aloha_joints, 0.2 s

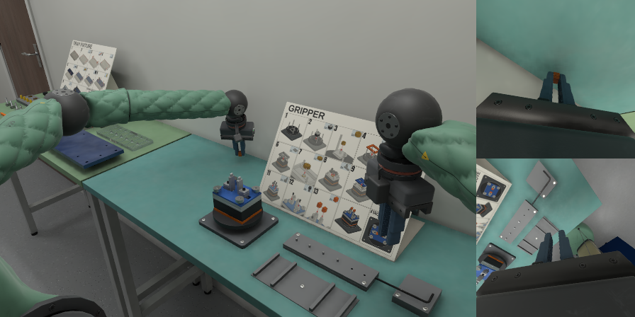R joints 66 69 -51 130 -86 108 106, 571 -352 1063, 0 0 -100, -74 -68 0, 14. L joints 90 25 -101 60 82 -70 56, 1067 209 883, 26 9 -96, -30 95 0, 11. Torso joints 639. Camera 6 -388 1487, 77 44 -46, 47 -88 -5
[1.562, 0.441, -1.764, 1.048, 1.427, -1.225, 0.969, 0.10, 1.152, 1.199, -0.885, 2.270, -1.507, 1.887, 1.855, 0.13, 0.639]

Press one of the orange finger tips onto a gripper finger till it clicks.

[1.586, 0.473, -1.755, 1.133, 1.420, -1.249, 0.983, 0.00, 1.152, 1.199, -0.885, 2.270, -1.508, 1.887, 1.855, 0.13, 0.639]
